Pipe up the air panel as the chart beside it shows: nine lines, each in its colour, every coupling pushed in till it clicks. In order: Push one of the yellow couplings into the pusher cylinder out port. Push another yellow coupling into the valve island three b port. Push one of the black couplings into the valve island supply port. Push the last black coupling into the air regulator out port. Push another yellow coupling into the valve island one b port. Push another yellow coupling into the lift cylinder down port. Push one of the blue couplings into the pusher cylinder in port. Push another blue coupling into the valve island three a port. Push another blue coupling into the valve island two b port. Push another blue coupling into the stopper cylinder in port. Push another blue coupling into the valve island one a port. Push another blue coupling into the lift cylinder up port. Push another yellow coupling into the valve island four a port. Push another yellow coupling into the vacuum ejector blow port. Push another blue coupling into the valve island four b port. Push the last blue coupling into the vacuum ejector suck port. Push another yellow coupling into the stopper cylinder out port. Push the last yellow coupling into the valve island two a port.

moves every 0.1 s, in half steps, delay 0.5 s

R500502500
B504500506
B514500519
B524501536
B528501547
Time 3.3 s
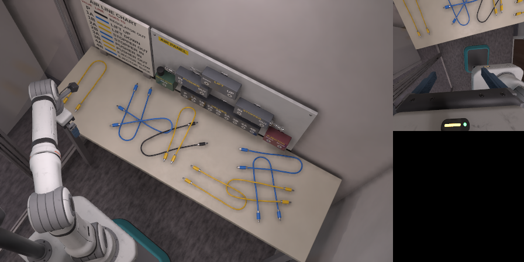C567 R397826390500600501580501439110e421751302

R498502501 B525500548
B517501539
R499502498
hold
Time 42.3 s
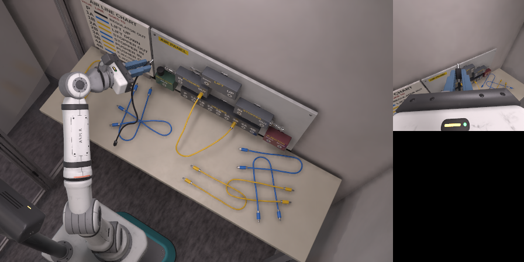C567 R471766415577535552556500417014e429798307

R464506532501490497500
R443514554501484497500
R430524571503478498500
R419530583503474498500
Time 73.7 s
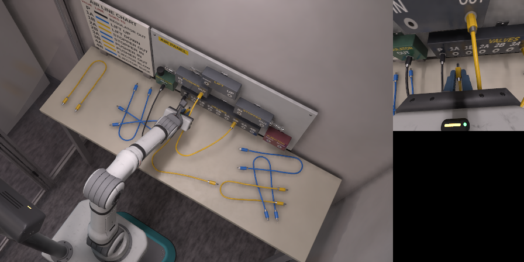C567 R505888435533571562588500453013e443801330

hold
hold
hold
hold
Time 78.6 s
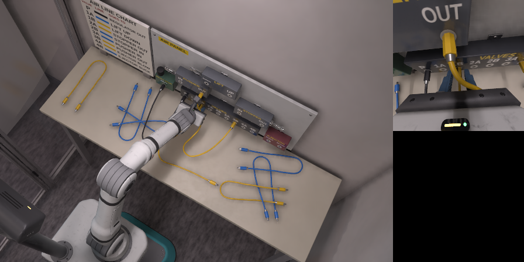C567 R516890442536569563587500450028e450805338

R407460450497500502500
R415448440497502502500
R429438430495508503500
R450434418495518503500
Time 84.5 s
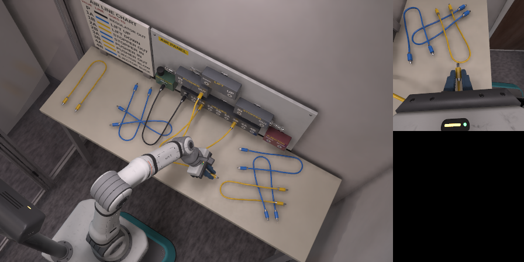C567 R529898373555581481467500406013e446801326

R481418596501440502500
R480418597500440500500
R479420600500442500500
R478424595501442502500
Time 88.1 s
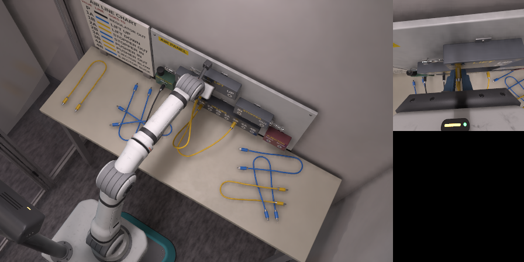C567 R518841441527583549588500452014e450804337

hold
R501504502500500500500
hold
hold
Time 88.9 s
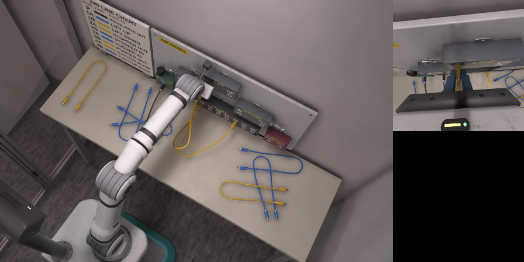C567 R518841441527582550588500452013e449804336

hold
R500502500500500500515
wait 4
R494492492502500499500
R486478483503498498500
R459460480502486499500
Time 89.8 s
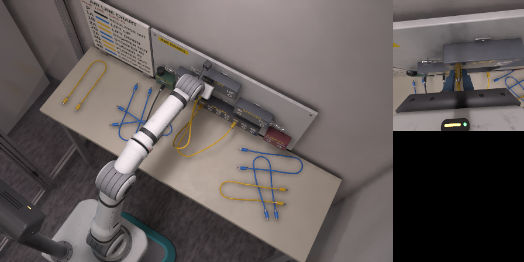C567 R518841441527582550588500452021e449804336

R431450485501472502500
R409466495501456502500
R399494502500444500500
R403530501500438500500
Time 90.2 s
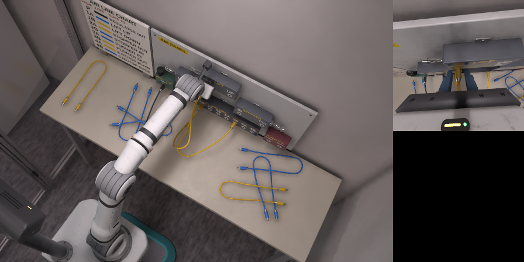C567 R517840440527582550588500452028e449804335

R409560495498436501500
R414576492499436503500
R414578492501438502500
R414578489500438500500
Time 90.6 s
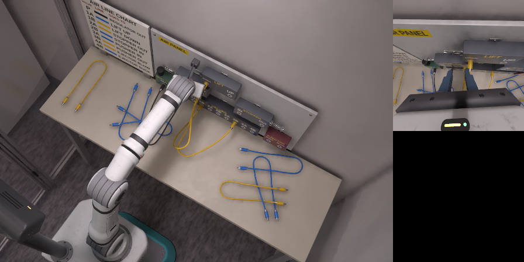C567 R504831437517581556596500470028e443801329

R413578487498436501500
R415580490498436501500
R415580490498438501500
R414578489498438501500
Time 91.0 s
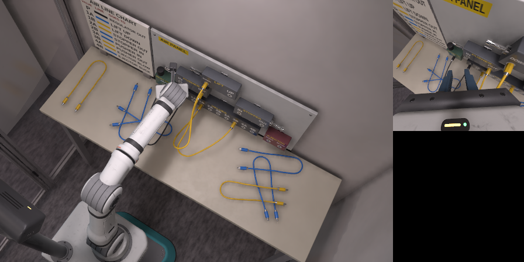C567 R484842437491581557599500516028e440800325

R414576489500438500500
R415578490500436500500
R414578489498436501500
R415582490498438501500
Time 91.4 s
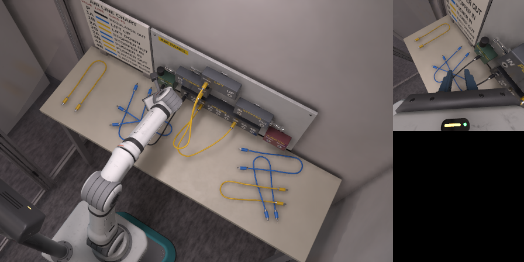C567 R465858435466582547581500559028e440800327

R417586489500438500500
R425590491500444500500
R437588493500454500500
R459576494500470500500
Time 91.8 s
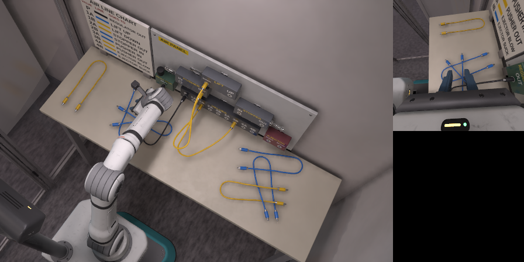C567 R447875433449582526545500589028e441802336

R482558495
R499534498501498502500
R502514499
hold
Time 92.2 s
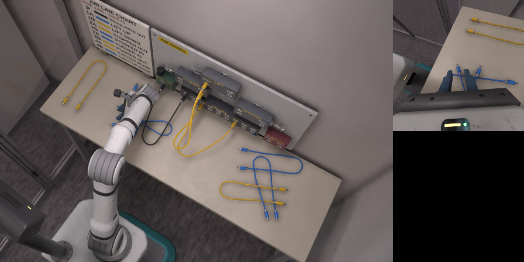C567 R429893431443582500501500600028e440807349

hold
hold
R503520501500498500500
R506540501500496500500
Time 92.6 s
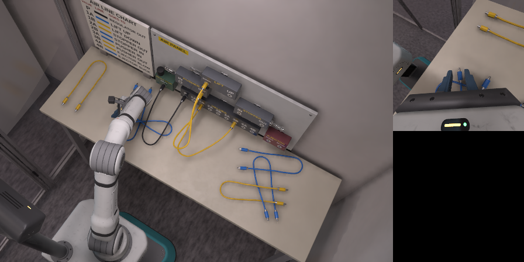C567 R424905430443582492487500599028e440811357

R504550502
R501544502
R500526500
hold
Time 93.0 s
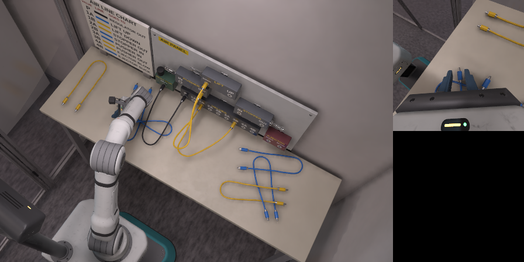C567 R424906430443582493487500599028e440811357

hold
hold
hold
R500502500500500500472
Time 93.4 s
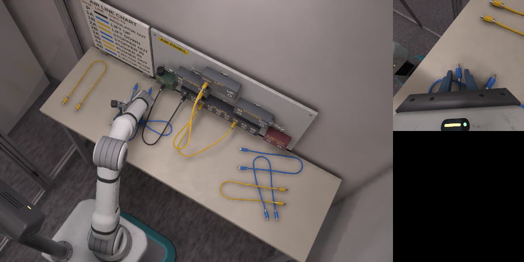C567 R425915431443582492485500599028e441814361

hold
hold
hold
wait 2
R500492500
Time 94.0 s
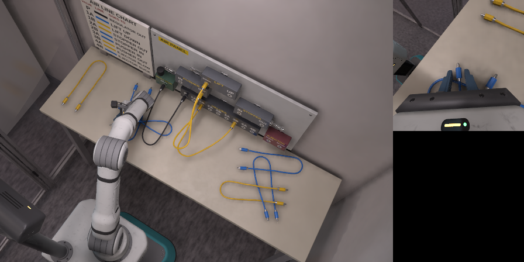C567 R425915431443582492486500599027e441815362

R500474500
R500446500500504500500
R501420502499510503500
R503398505499520506500
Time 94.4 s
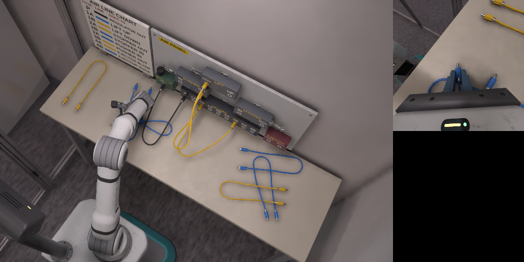C567 R425915431443582492486500599014e441815362

R506388508500534510500
R506382508501544512500
R508380509501546512500
R507380510502546513500
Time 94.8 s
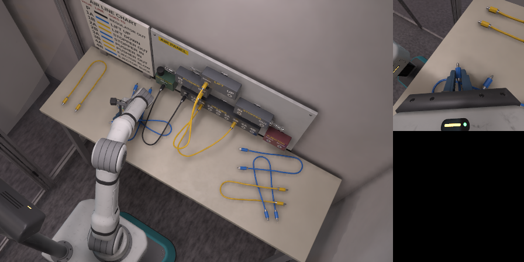C567 R425907431443582493488500599014e441813359

R508382512505548514500
R507382510505548511500
R507382510505548511500
R508382512507548510500
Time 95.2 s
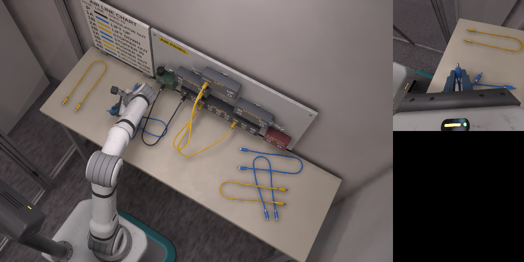C567 R426882432437578509514500599014e439806345

R508380512508548512500
R505380511510548510500
R505382511510548508500
R507382510510548508500
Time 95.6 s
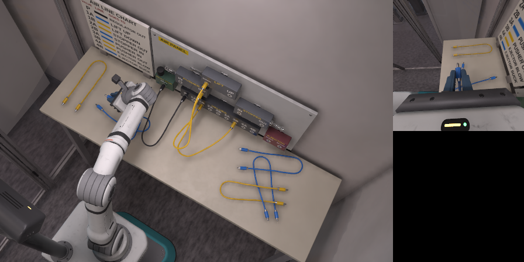C567 R427856434438571534548500588014e436800330

R507382510512550506500
R508382512512550506500
R508380512512548504500
R508380512512548504500
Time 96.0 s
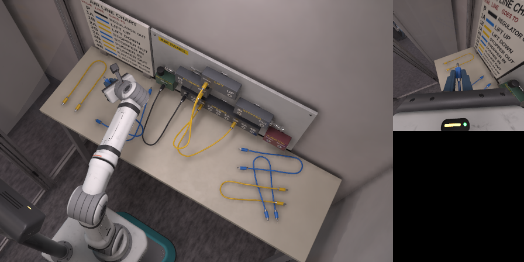C567 R429829437450564559576500565014e432798316

R505382511514548503500
R503388515514548500500
R502400523514548500500
R498428533513542501500
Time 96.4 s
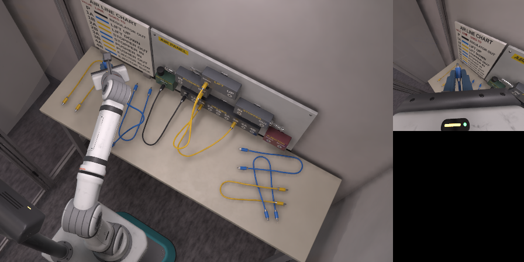C567 R431803439472556578594500533014e429798307

R495462535512532499500
R495486528509520499500
hold
hold
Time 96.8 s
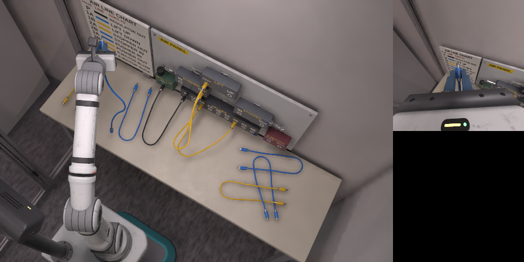C567 R432778441502548588600500498014e429798309

hold
hold
hold
R500504500
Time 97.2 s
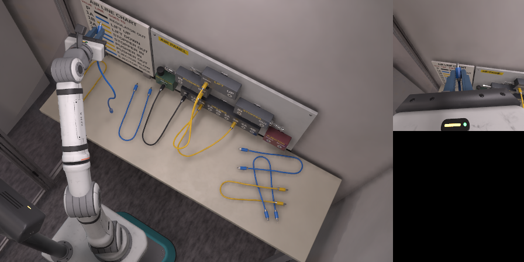C567 R431769448520542589598501478013e428798320

hold
hold
R500502500
hold
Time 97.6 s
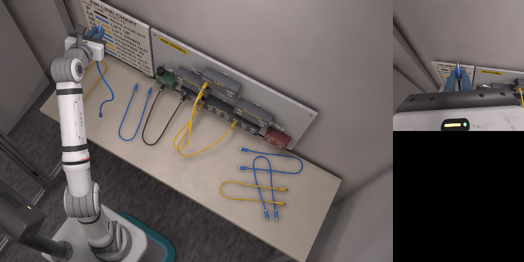C567 R431769447520541589598501478013e428798320

hold
R494508519502508499500
R487516541505516497500
R478534566508520497500
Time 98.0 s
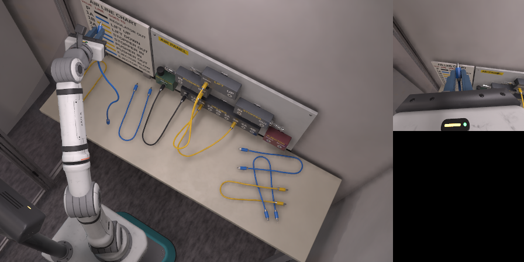C567 R431770447520542589598501478013e428798320

R476548575509520499500
R482556566506518498500
R489556551503514498500
R499544530500510500500
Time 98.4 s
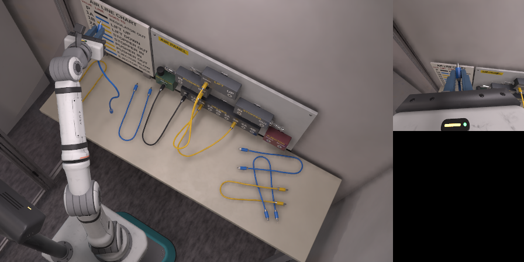C567 R430770450523541588597500474014e427798321

R504534517498506501500
R507528510498504501500
R507528507496504501500
R508530504494504502500
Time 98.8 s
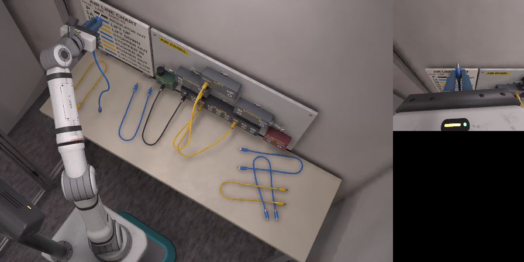C567 R426781465536536586592500461014e423801332

R511530502
R513528498495502503500
R517532496493502505500
R525544490489504505500
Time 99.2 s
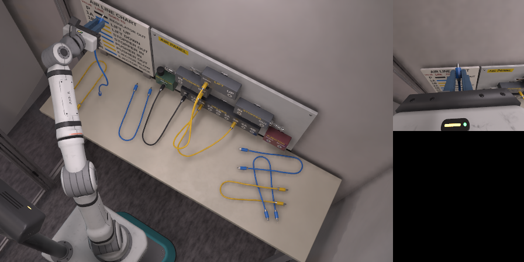C567 R427787469540537584590500457014e422802336

R538558481486504507500
R554574470478502510500
R567588463475502513500
R573596462475502513500
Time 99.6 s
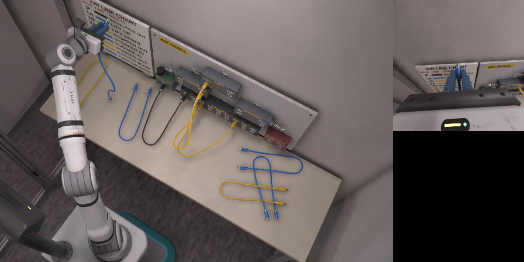C567 R429793469541541581589500455014e423802336

R575598465476502514500
R578598468477502513500
R583596472481502511500
R585594475486502507500
